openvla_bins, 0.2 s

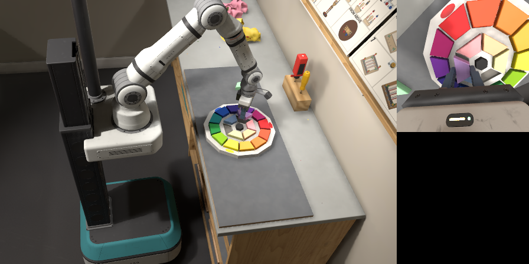R 204 -83 1768, -6 68 73, -35 67 -66, 34. Base. Camera 1311, 6 -67 -74

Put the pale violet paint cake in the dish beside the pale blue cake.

127 136 136 128 128 128 0 128 128 128
